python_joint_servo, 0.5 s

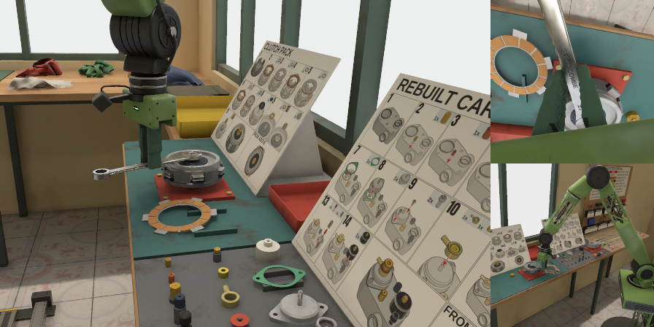R joints -9 32 120 0 28 23, 718 101 870, 0 0 -100, 25 97 0, 16. Torso joints 558. Base. Camera 185 -480 1154, 77 54 -33, 58 -81 4
arm.servo_j([-0.153, 0.565, 2.086, -0.003, 0.494, 0.408])
arm.gripper.move(0.016)
torso.move(0.558)
base.move(0.000, 0.000, 0.000)

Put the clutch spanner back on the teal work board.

arm.servo_j([-0.158, 0.566, 2.083, 0.001, 0.492, 0.463])
arm.gripper.move(0.000)
